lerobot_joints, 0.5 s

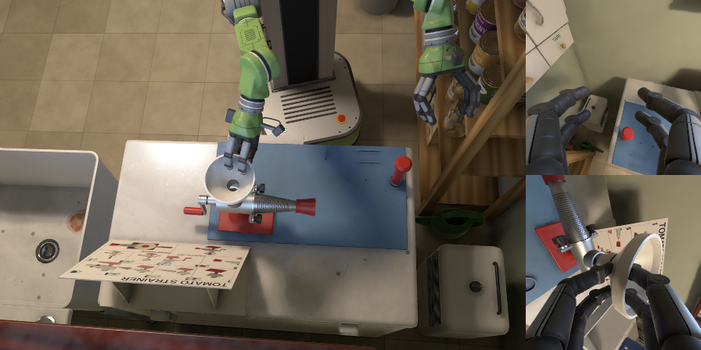R joints -2 -16 68 68 4 -96 57, 626 -282 286, 62 -39 -68, 59 -34 73, 0, tips 19 -5 145, 18 8 146, -18 6 146, -18 -7 146. L joints 0 -19 83 67 27 -92 117, 652 198 406, 82 0 -58, 0 -100 0, 64, tips 19 40 147, 18 -40 147, -18 -40 146, -18 40 147. Torso joints 837. Base. Camera 1088 -184 1424, -35 -3 -94, 17 98 -10
{"right_j1.pos": -2.2, "right_j2.pos": -16.3, "right_j3.pos": 68.2, "right_j4.pos": 68.2, "right_j5.pos": 3.8, "right_j6.pos": -95.5, "right_j7.pos": 57.2, "right_grip.pos": 0, "right_thumb_x.pos": 18.9, "right_thumb_y.pos": -5.4, "right_thumb_z.pos": 145.4, "right_index_x.pos": 18.4, "right_index_y.pos": 7.7, "right_index_z.pos": 145.7, "right_middle_x.pos": -18.4, "right_middle_y.pos": 5.8, "right_middle_z.pos": 146.2, "right_ring_x.pos": -18.4, "right_ring_y.pos": -6.7, "right_ring_z.pos": 145.9, "left_j1.pos": 0.1, "left_j2.pos": -18.6, "left_j3.pos": 83.3, "left_j4.pos": 67.3, "left_j5.pos": 27.4, "left_j6.pos": -92.0, "left_j7.pos": 117.4, "left_grip.pos": 51, "left_thumb_x.pos": 18.6, "left_thumb_y.pos": 39.9, "left_thumb_z.pos": 146.5, "left_index_x.pos": 18.4, "left_index_y.pos": -40.1, "left_index_z.pos": 146.6, "left_middle_x.pos": -18.4, "left_middle_y.pos": -40.0, "left_middle_z.pos": 146.3, "left_ring_x.pos": -18.4, "left_ring_y.pos": 40.0, "left_ring_z.pos": 146.5, "t1.pos": 836.8, "forward.pos": 0.0, "left.pos": 0.0, "turn_left.pos": 0.0}

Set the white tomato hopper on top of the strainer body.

{"right_j1.pos": 0.0, "right_j2.pos": -16.2, "right_j3.pos": 65.6, "right_j4.pos": 68.0, "right_j5.pos": 3.2, "right_j6.pos": -90.0, "right_j7.pos": 53.9, "right_grip.pos": 0, "right_thumb_x.pos": 17.9, "right_thumb_y.pos": 21.1, "right_thumb_z.pos": 127.9, "right_index_x.pos": 19.4, "right_index_y.pos": -31.3, "right_index_z.pos": 117.7, "right_middle_x.pos": -18.4, "right_middle_y.pos": -35.7, "right_middle_z.pos": 113.8, "right_ring_x.pos": -17.4, "right_ring_y.pos": 31.3, "right_ring_z.pos": 116.9, "left_j1.pos": 0.1, "left_j2.pos": -18.6, "left_j3.pos": 83.3, "left_j4.pos": 67.3, "left_j5.pos": 27.4, "left_j6.pos": -92.0, "left_j7.pos": 117.4, "left_grip.pos": 51, "left_thumb_x.pos": 18.6, "left_thumb_y.pos": 40.5, "left_thumb_z.pos": 146.3, "left_index_x.pos": 18.4, "left_index_y.pos": -39.9, "left_index_z.pos": 146.5, "left_middle_x.pos": -18.4, "left_middle_y.pos": -39.7, "left_middle_z.pos": 146.2, "left_ring_x.pos": -18.4, "left_ring_y.pos": 39.8, "left_ring_z.pos": 146.5, "t1.pos": 836.8, "forward.pos": 0.0, "left.pos": 0.0, "turn_left.pos": 0.0}
